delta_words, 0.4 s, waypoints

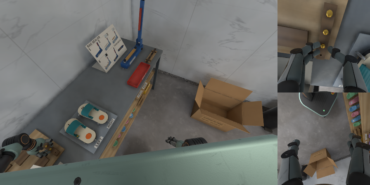R 222 722 74, -1 100 6, -63 -5 77, 126, tips 0 -75 146, 12 74 147, -12 74 147. L -585 825 95, 0 100 0, 33 0 94, 19, tips 0 19 146, 12 -17 147, -12 -17 147. Base. Camera 1679, 0 84 54, 100 0 0

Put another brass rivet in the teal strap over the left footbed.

R away 1 tipaway 0i500500500m500500500 L left 1 down 13 away 1 tipaway 0 close 1t500500500i500500500m500500500 B501500500
